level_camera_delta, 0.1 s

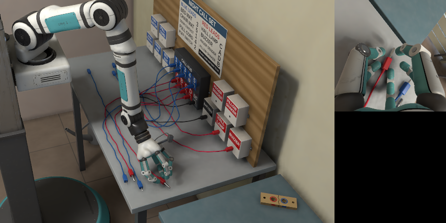R 37 1171 1147, 47 71 -53, -86 22 -47, 45, tips 0 -30 147, 29 -10 147, 18 25 146, -17 25 146, -28 -10 146. Base. Camera 1201, 3 60 80, 100 -5 0

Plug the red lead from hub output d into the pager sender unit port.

R498503501500500500481t500511500i488504500m493491500r506490500l510504500 B500500500
